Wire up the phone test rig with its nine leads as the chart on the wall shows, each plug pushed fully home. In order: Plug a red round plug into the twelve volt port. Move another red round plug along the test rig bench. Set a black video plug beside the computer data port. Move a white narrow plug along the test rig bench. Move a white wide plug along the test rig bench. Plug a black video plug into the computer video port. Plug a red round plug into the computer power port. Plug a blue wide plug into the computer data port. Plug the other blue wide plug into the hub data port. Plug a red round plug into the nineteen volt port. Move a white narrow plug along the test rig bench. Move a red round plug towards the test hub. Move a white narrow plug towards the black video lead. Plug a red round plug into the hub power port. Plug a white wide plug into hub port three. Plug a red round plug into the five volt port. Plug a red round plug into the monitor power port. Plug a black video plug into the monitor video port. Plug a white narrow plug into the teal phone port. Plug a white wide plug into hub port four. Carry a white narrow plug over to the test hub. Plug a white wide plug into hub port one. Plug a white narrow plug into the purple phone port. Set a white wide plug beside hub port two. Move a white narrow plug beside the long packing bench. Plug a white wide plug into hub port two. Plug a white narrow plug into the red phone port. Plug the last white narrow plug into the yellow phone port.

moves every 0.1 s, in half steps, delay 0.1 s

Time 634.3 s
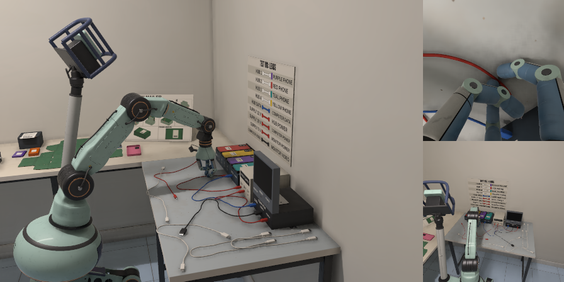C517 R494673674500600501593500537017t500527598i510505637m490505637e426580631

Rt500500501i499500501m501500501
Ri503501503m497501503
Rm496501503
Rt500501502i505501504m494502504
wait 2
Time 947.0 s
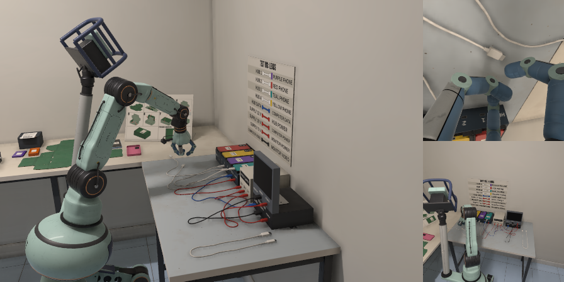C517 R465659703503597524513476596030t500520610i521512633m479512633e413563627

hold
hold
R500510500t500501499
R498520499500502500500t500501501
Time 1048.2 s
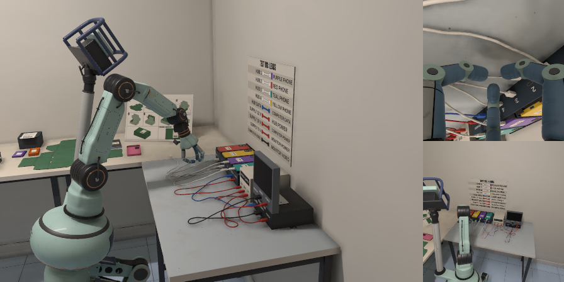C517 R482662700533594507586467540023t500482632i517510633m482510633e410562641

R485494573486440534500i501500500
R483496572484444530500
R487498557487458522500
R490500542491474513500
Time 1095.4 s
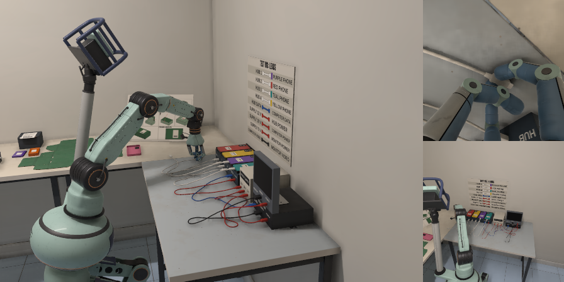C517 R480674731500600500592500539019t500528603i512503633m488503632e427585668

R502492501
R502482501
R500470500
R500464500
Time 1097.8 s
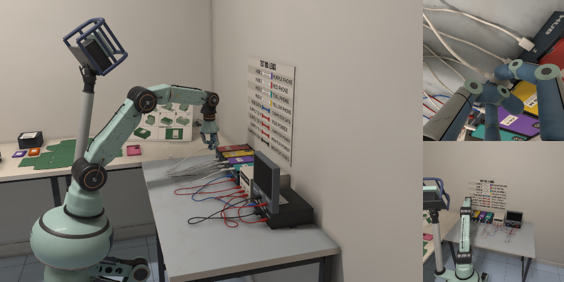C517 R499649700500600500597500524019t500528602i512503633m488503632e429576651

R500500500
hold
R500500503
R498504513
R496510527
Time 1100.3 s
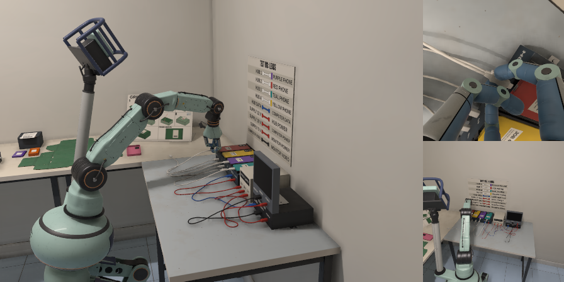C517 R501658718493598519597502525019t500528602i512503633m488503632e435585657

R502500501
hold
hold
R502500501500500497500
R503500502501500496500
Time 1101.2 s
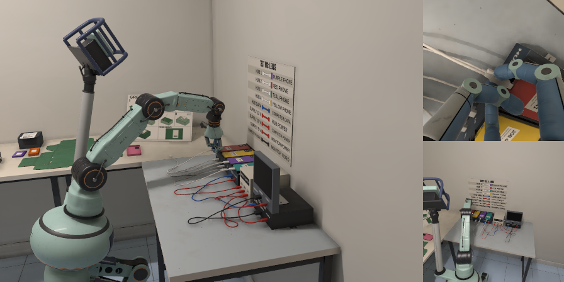C517 R503658718495598520597499525019t500528602i512502633m488502632e435585656

R507500500525502493500
R510500500528502495500
R510500500513502492500
R509500501493502490500
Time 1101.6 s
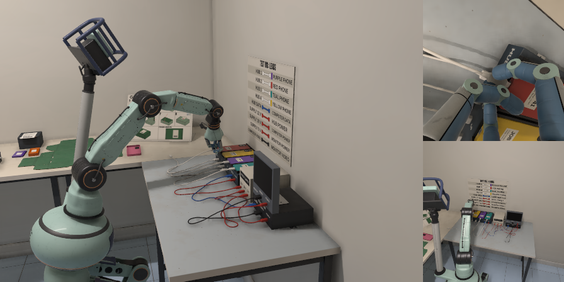C517 R504658719500594535597491523018t500528603i512500632m488499631e433580651

R507502505478500489500
R507502505470500486500
R507500505466500486500
R507500505468500487500
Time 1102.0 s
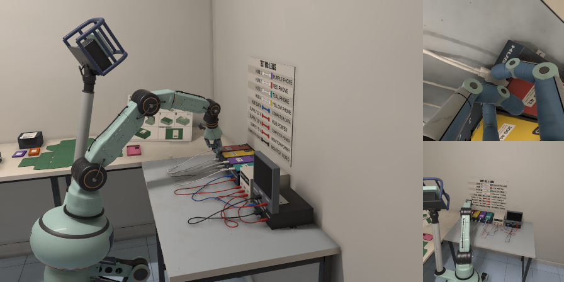C517 R505658719509598519596486525019t500528602i512499632m488499631e432581657

R508502503487500491500
R507500500508500496500
R510500497521500498500
R510500500524500497500
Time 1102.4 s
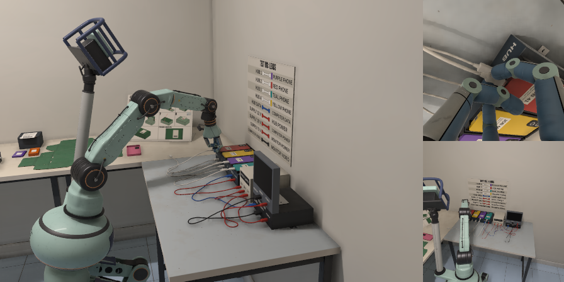C517 R505658719514598514595483526019t500528603i512499632m488498631e430580656

R510500500517500497500
hold
hold
hold
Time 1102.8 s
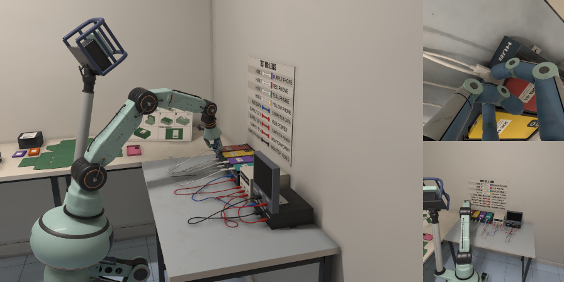C517 R506658719515596524595479524019t500528602i512499631m488497630e430578653

hold
R500500500
R492500497
hold
hold
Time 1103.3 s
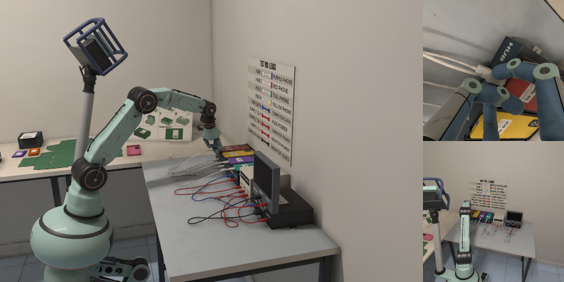C517 R505658719515596524595479524019t500528602i512501632m488501632e429577653

R500500500
hold
Rt500499497i508505503m492504503
Rt500499498i514510508m486510508
R500500500t500500499i513513508m488513508
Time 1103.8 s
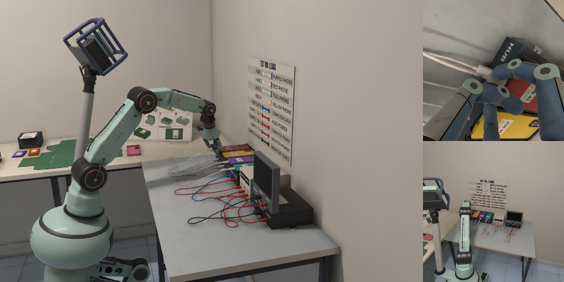C517 R505658719515596524595479524022t500528601i514503634m486502633e428577653

Ri509508506m488516507
Rt500500501i502502503m489518506
Rt500500501i498497501m489519506
Rt500500502
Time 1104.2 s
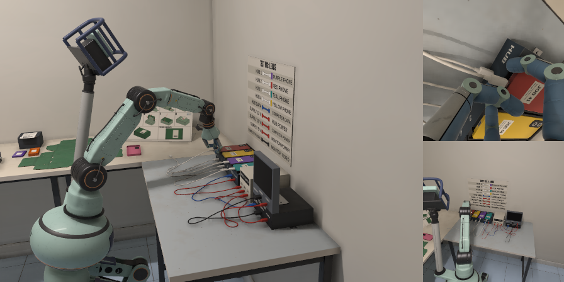C517 R504658719515596524595479524034t500528601i525513642m482507638e428576653

Rm488518505
Rm487517505
Rm487515505
Rm486514505
Rm485513505
Rm484511505
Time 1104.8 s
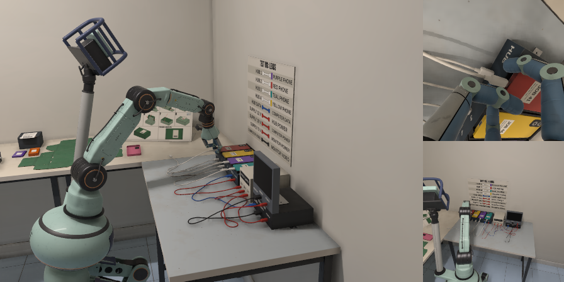C517 R503658719516596523595479523034t500528603i522510641m481509640e428576653

Rm483511505
R505502493496498502500m483511505
R500500490490500503500
R492498487480500503500m484509504
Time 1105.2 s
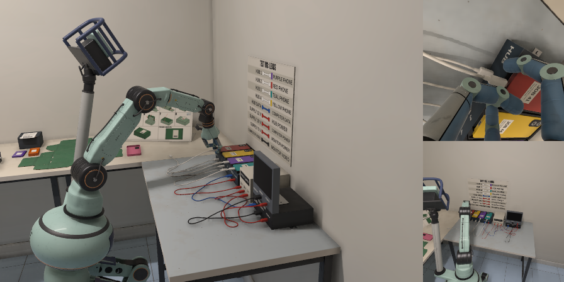C517 R503657719515597521595480524035t500528603i522510641m478510642e428577653

R485496487475502504500m487507502
R485496494478502504500m502499498
R489494495484502501500i498500503m512494500
Ri496500503m510496502
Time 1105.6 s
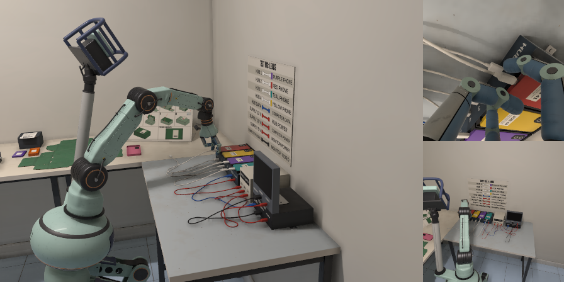C517 R501656716514599506596485525043t500528603i522510642m467516644e428578657

R498500499m509497503
Ri497500502m508497501
Ri499500502
Ri492496501m508497500
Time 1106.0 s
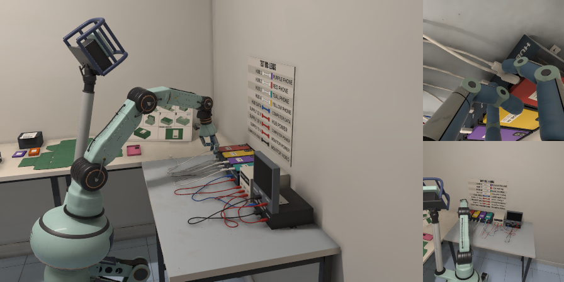C517 R500656716514599504596486525033t500528603i519510645m479511647e428578657

Ri492496501m509496500
Ri491495500m509495500
Ri490494498m510494498
Rm509494497
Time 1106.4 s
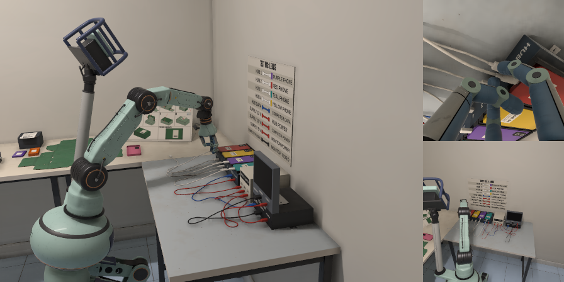C517 R500656716514599504596486525020t500528603i511506647m488507647e428578657

hold
Ri495498498
Ri492498496m505498498
Rt500500498i489497494
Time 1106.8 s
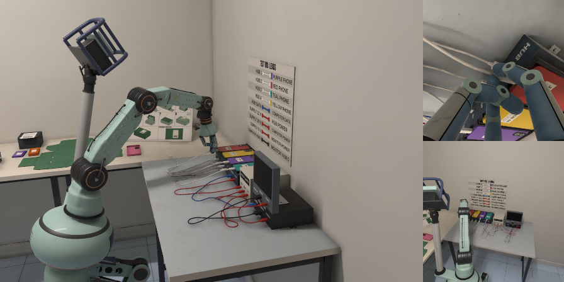C517 R500656716514599504596486525014t500528603i507503646m491504646e428578657

Rt500500497i487497492
Ri485496491
Ri484496490
Rt500500501i482496489
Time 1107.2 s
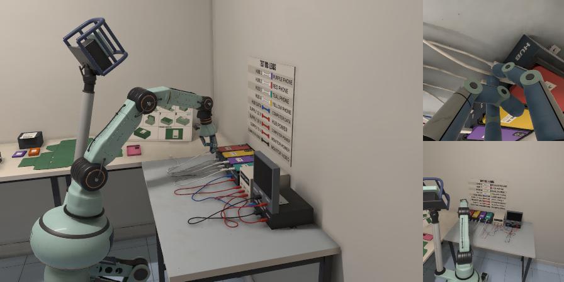C517 R500656716514599504596486525014t500528600i506503645m491504646e428578657

Ri481497488
Rt500500502
R502500501
R506500502i481497488
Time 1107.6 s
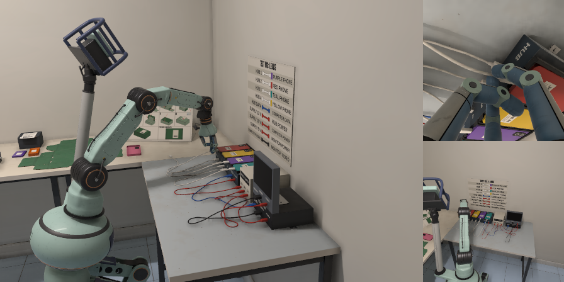C517 R500656716514599504596486525014t500528602i505503645m490504646e428579657

R509500501
R510500503t500500498
R510500503i482500489
R512498504i483503490
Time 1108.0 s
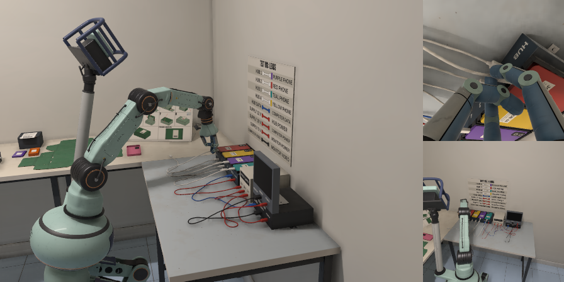C517 R501656716513599504596486525013t500528601i504500644m489501646e429580658

R512498504500500500500i484506491m510502498
R514500505i487508493m517505496
R517500504t500500501i491510496m519505495
R502502501500500500500t500500502i495513499m520505494
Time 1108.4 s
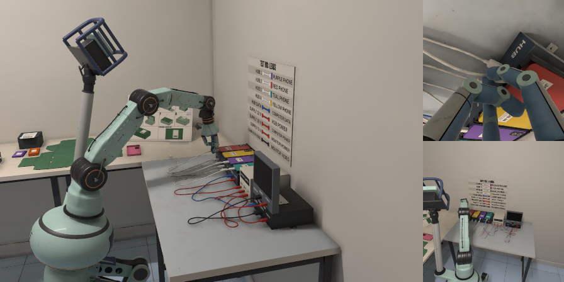C517 R503656717513599504596487525013t500528600i501497641m488498646e430581659

Ri498515502m514506496
Ri498515503m508504497
Ri497515504m509502496
Rt500500498i495514503m513503493
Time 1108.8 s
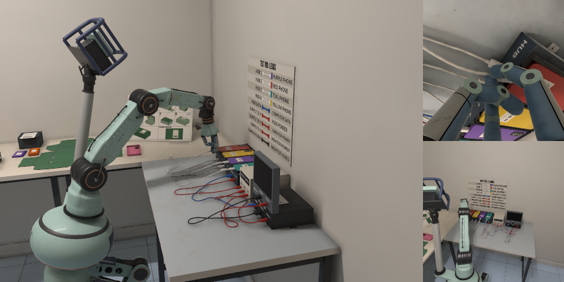C517 R502656716513599504596487525012t500528602i505500643m491501647e430581658

Rm516504492
R506500502i495514503m520504491
R503500500501500498500m522502489
R500500500i496514502m523502489
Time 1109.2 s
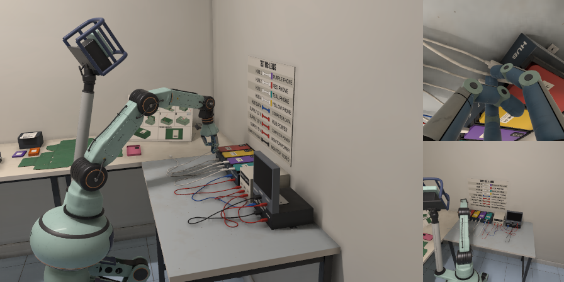C517 R502656717513599504596487525013t500528600i504502645m490503647e429580658

R500500500
hold
R504498501
hold
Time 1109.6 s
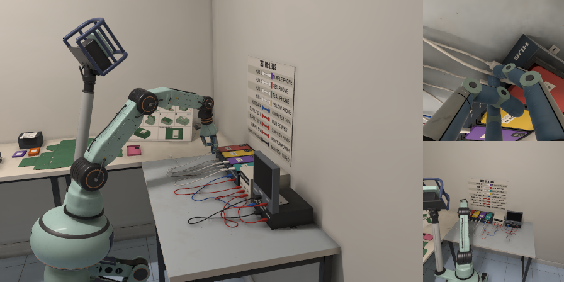C517 R501656716513599504596487525014t500528600i505505646m492506648e429580658

Rt500500502i505503500m495503500
Rt500499500i508504500m492504500
Rt500500499i508505500
Ri506507499m493506499
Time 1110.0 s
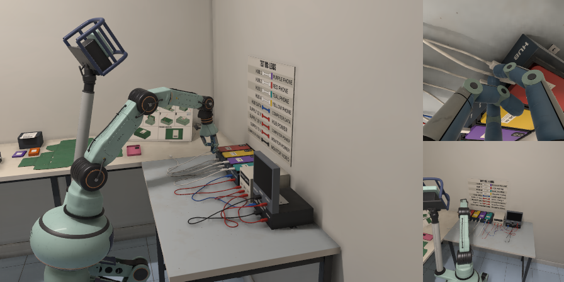C517 R501656716513599504596486525018t500528601i508504645m489507647e429580658

Ri505509499m494504500
Rt500500501i507509500m498502501
Ri504503501m500500501
Rt500500502i502498502m501499500
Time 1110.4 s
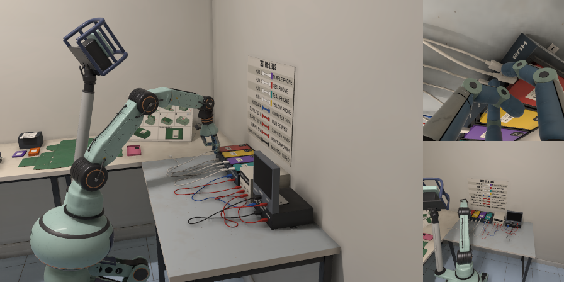C517 R502656716513599504596486525033t500528600i517515645m481512648e429580658

Ri500496502
Rm500499499
hold
Ri500499500
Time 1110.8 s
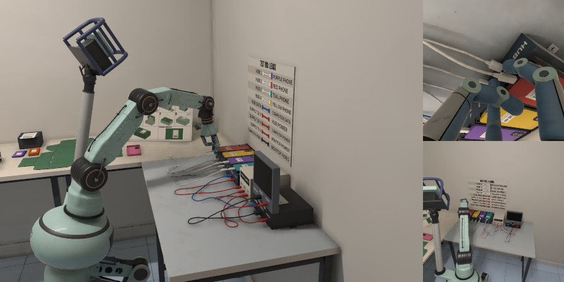C517 R501656716513599504596486525031t500528602i518511647m482511647e429580658

hold
R500498500t500494508i500499495m500500495
R496482499t500469525i503501488m497501488
R487460498500498500500t500455526i503501489
R461456509499478502500t500462519i502501491m498501491
R434468524498452503500t500477509i500500496
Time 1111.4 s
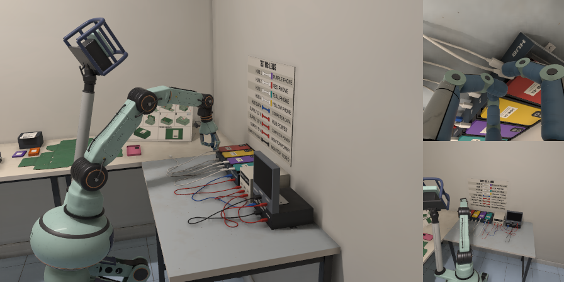C517 R499650716513599504595486528018t500493627i519511635m481511636e426577656

R424488534498434506500t500491503
R422506537498426506500
R427518537497426505500
R427518537495424504500
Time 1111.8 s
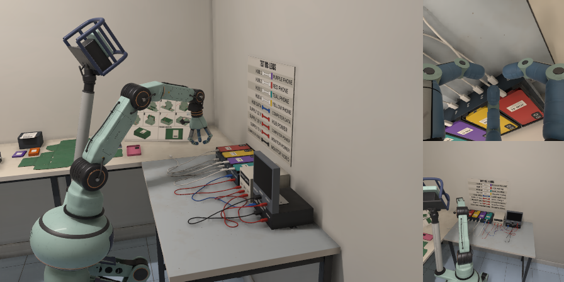C517 R483649724507599507571490570027t500479632i519511633m481511632e420573657

R430518536495424504500
R433518536495424504500
R430518536493424503500
R427518537494424501500
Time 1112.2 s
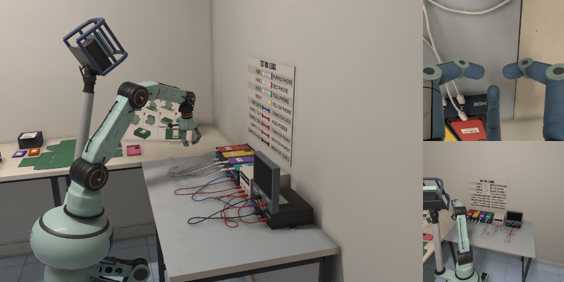C517 R468653732501600505522495597027t500479632i519511633m481511632e417573660

R424520537494426501500
R424520537494432501500
R437516534496448499500
R453512525498466499500
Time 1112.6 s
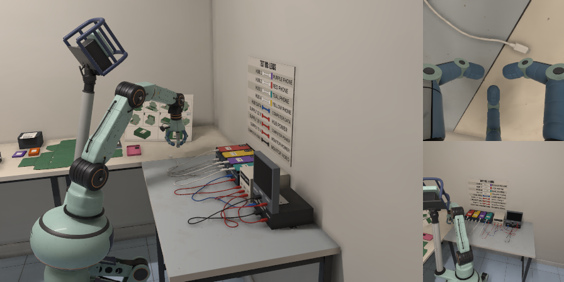C517 R451657740500600501469499595027t500479632i519511633m481511632e413573665

R475506511500484500500
R489502505
R499500502
hold
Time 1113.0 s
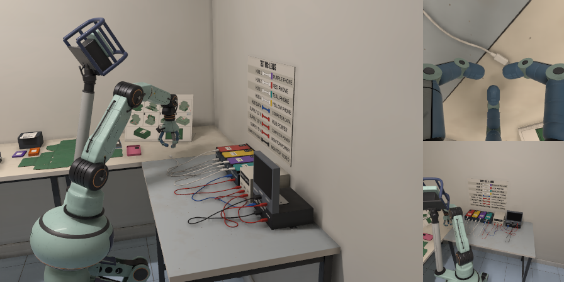C517 R447658742500600500459500591027t500479632i519511633m481511632e412573666

Rt500501503
Rt500508508
Rt500514501
Rt500522489
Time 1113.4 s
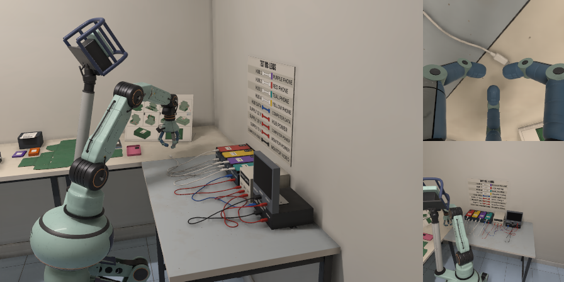C517 R447658742500600500459500591022t500486638i519511633m481511632e412573666

Rt500522487
Rt500520486
Rt500518484
Rt500517482
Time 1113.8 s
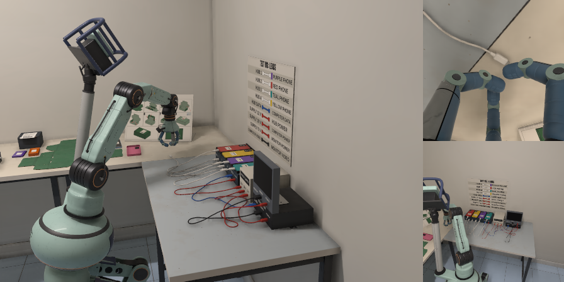C517 R447658742500600500459500591022t500513619i519511633m481511632e412573666

Rt500515482
hold
hold
R501510498
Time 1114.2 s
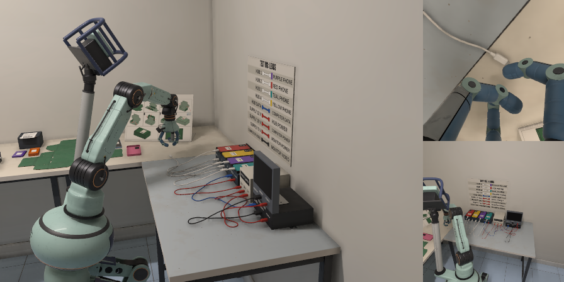C517 R447658742500600500459500591032t500528602i519511633m481511632e412573666

R501522498500502500500
R500536500500506500500
R499546502500508500500t500500501
R497552500500506500500
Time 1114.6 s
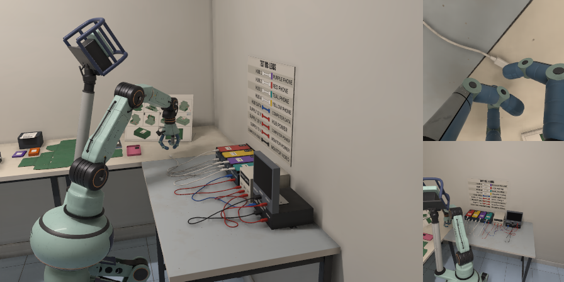C517 R447666742500600500463500593032t500528602i519511633m481511632e413575668

R498548499500506500500
R500536500
R500526500
R500516500
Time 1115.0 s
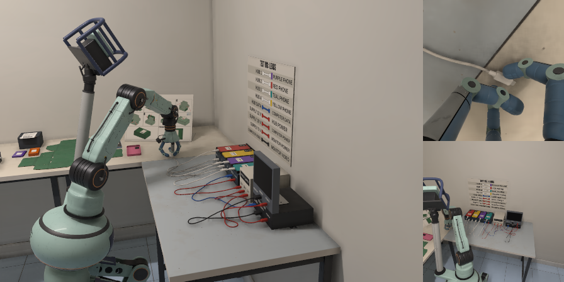C517 R447674742500600500465500594032t500528602i519511633m481511632e414577670

R500510500
hold
hold
Ri501501501
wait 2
R498502499
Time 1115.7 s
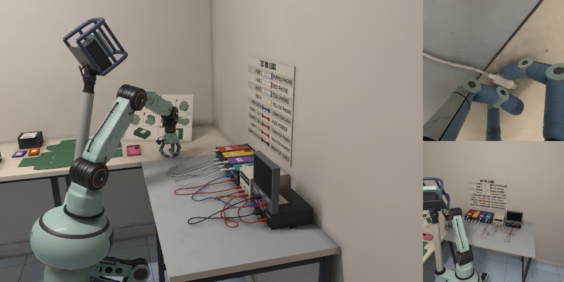C517 R447675742500600500465500594031t500528602i519510632m481511631e414577670

R498500499
R498498499
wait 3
Ri493496502m507496502
Ri491495499m509495499
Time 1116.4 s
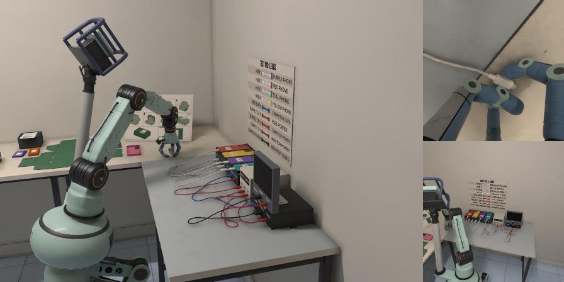C517 R446674742500600500465500594032t500528602i519511632m481511632e414577670

Ri490494498m509495498
Ri489494496m511494496
Ri489494494m511494495
Ri488496494
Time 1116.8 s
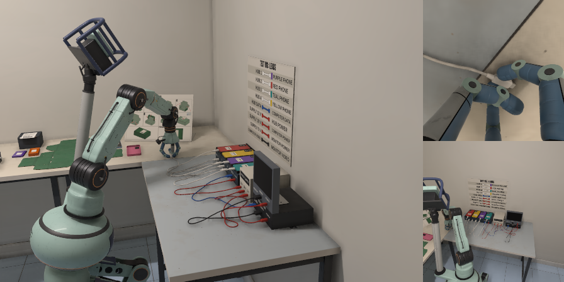C517 R446674742500600500465500594022t500528602i513506633m487506633e414577670

Rm511498494
Ri488499494
hold
hold
R490488497
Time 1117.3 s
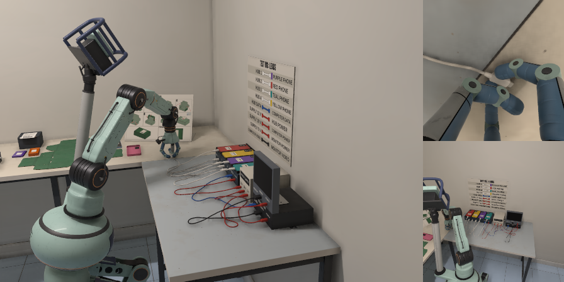C517 R446674742500600500465500594020t500528602i513503633m487503633e414577670

R476474493
R453462484500502500500
R433458474
R421466466500502500500
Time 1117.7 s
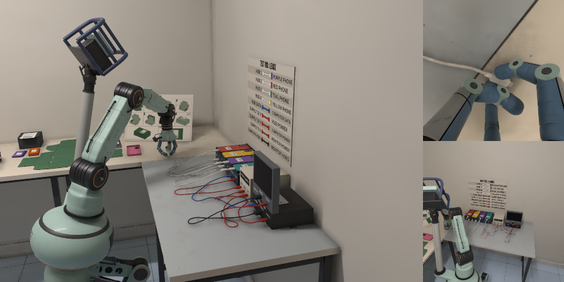C517 R439668740500600500466500594020t500528602i513503634m487503633e409571664

R419474459499504502500
R427474451499504502500
R439466441499506502500
R459454434499516502500
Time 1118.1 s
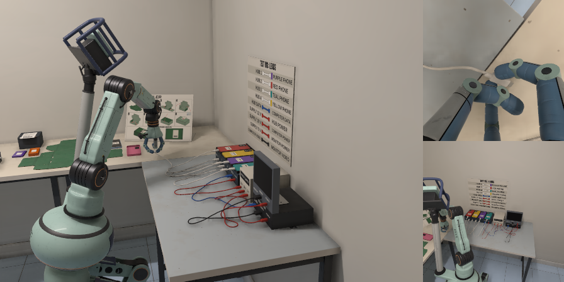C517 R423662730500600500468500595020t500528602i513503634m487503633e402562651

R484444432499528502500
R509438433499536502500
R526438435499538502500
R543444437499540502500
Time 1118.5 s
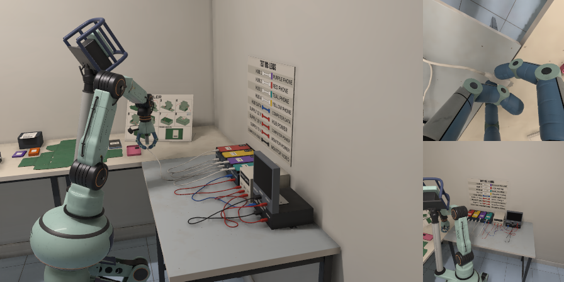C517 R420650715500600501489499599020t500528602i513503634m487503633e398557635

R555450441499544502500
R566456446497552500500
R573466453497558500500
R579472458498562499500
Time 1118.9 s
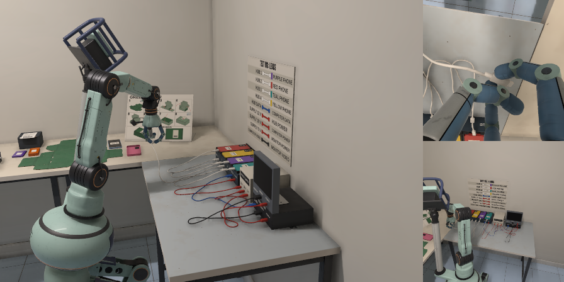C517 R432639703499600501525499597020t500528602i513503634m487503633e396555627

R583474459498564499500
R585478460498564499500
R586486463498562499500
R589494465498556499500
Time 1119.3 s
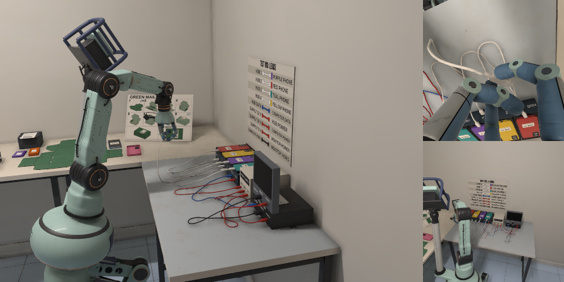C517 R450634694499600501567500574020t500528602i513503634m487503633e397555628

R588504469498546499500
R590516473498534499500
R591524476498524499500
R588528477498520499500
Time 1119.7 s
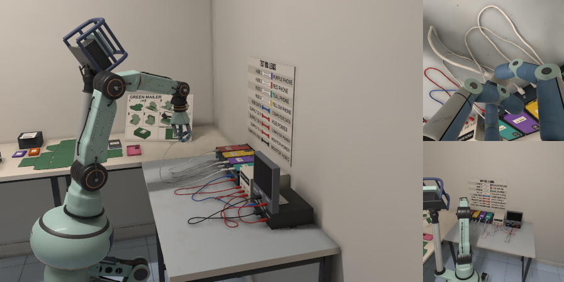C517 R470636687499600501587501550020t500528602i513503634m487503633e405559634

R587532478500518497500
R586534480500518497500
R588534479498518499500
R587534481498518499500
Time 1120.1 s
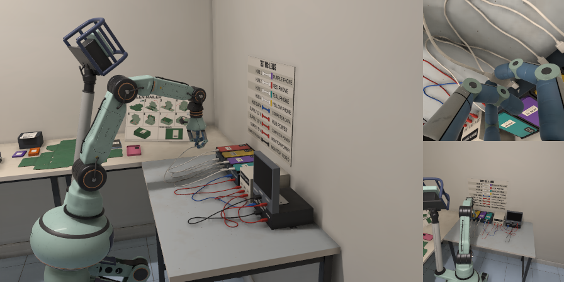C517 R488642682499600500593501537020t500528602i513503634m487503633e418565639

R580532481500518497500
R562524485500514497500
R541514490501508498500
R520508497501504498500
